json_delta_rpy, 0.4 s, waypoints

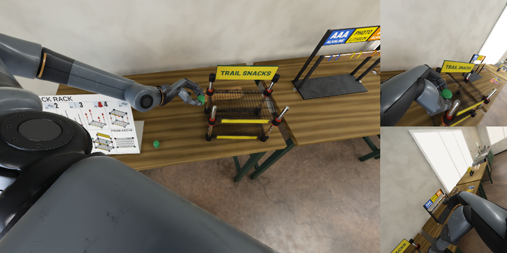R 470 -435 522, 53 76 -37, 82 -57 1, 96, tips 17 -13 122, 29 106 123, 6 107 125, -18 107 121. L 503 204 296, 29 -77 -56, -94 -34 -2, 21, tips 17 -26 123, 25 -64 124, 6 -63 124, -14 -43 56. Base. Camera 110 33 781, 47 25 -85, 47 -88 0

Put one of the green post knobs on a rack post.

{"right": {"position": {"x": 0.3, "y": 0.0, "z": -0.1}, "thumb": {"thumb_x": 0.1, "thumb_y": 0.2, "thumb_z": 0.3}, "index": {"index_x": -0.5, "index_y": -0.5, "index_z": 0.6}, "middle": {"middle_x": 0.0, "middle_y": -0.4, "middle_z": 0.1}, "ring": {"ring_x": -0.3, "ring_y": -0.9, "ring_z": 0.8}}, "left": {"position": {"x": 3.1, "y": -9.4, "z": -1.4}, "rotation": {"roll": 0.2, "pitch": 0.7, "yaw": 0.0}, "grip": 0.07, "thumb": {"thumb_x": 2.2, "thumb_y": -16.1, "thumb_z": -4.4}, "index": {"index_x": -1.0, "index_y": 8.4, "index_z": -2.3}, "middle": {"middle_x": 0.0, "middle_y": 7.0, "middle_z": -2.7}, "ring": {"ring_x": 0.1, "ring_y": 0.1, "ring_z": 0.3}}}
